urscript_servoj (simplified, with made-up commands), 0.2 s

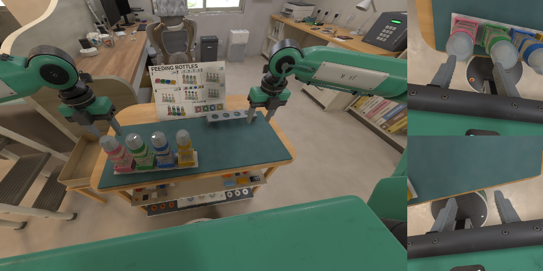R joints 108 61 -95 123 -78 93 -114, 467 -271 939, 1 0 -100, -6 -100 0, 61. L joints 115 57 -103 122 106 -90 60, 473 254 948, 0 -1 -100, -5 -100 1, 60. Torso joints 497. Base. Camera 131 -12 1284, 64 -10 -76, -15 -99 0
right: servoj([1.8797, 1.0590, -1.6630, 2.1498, -1.3600, 1.6313, -1.9932])
right: rq_move(114)
left: servoj([2.0127, 0.9970, -1.8035, 2.1215, 1.8476, -1.5637, 1.0474])
left: rq_move(115)
set_torso([0.497])
set_base([0.000, 0.000, 0.0000])

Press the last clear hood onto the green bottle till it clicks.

right: servoj([1.8790, 1.0588, -1.6635, 2.1496, -1.3609, 1.6312, -1.9933])
left: servoj([1.9971, 1.0339, -1.8126, 2.1275, 1.8203, -1.5635, 1.0168])
set_base([0.000, 0.000, -0.0003])
